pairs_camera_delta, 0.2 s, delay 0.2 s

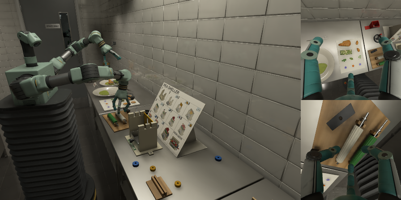R -210 70 1301, -17 95 26, -86 -1 -51, 61, tips 0 -39 146, 33 19 147, -33 19 146. L -292 -321 1568, 59 76 28, 60 -17 -78, 142, tips 0 82 147, 71 -41 147, -71 -41 147. Base. Camera 618, -2 -93 -37

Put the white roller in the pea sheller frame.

R: position x=-4 y=+30 z=+6 grip=+1 thumb thumb_x=+0 thumb_y=+0 thumb_z=+1 index index_x=+0 index_y=+0 index_z=+0 middle middle_x=+1 middle_y=+0 middle_z=+1 | L: position x=+0 y=+0 z=+0 rotation rx=+0.1 ry=+0.0 rz=+0.0 | base forward=+0 left=+0 turn_left=+0.0
